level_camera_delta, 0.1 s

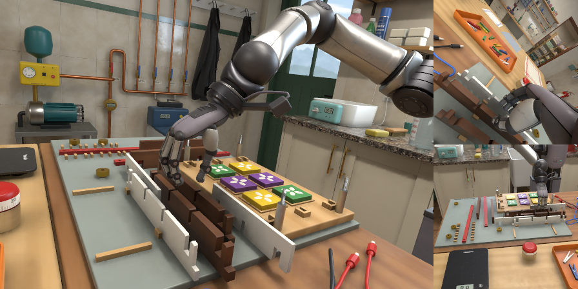R -23 164 420, 1 100 0, -91 1 -42, 22, tips 12 22 105, 18 57 106, 4 57 105, -11 58 102. Base. Camera 261, 3 25 97, 99 -12 0

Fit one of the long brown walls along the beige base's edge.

R493520504499485501501t500499500i500500500m500500500r500500500 B500500500
